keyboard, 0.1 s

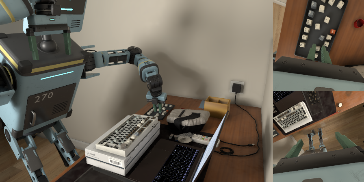R -281 103 737, 1 100 0, -61 0 -79, 110. L 118 531 1244, 11 95 28, 93 0 -37, 19. Base. Camera 1319, -1 31 95, 100 2 0

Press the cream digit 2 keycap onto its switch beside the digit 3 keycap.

-
